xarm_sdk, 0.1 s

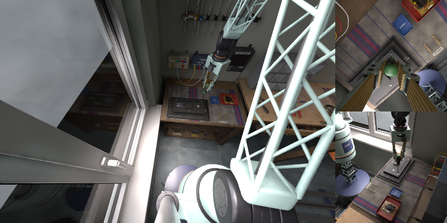R 717 -35 249, 0 0 -100, -79 -62 0, 30. Camera 50 217 882, 54 5 -84, 9 -100 0
arm.set_servo_cartesian([716.8, -35.0, 248.8, -179.9, 0.1, -51.9])
arm.set_gripper_position(147)

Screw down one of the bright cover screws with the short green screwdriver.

arm.set_servo_cartesian([717.8, -34.0, 248.8, -179.9, 0.1, -31.4])
arm.set_gripper_position(0)
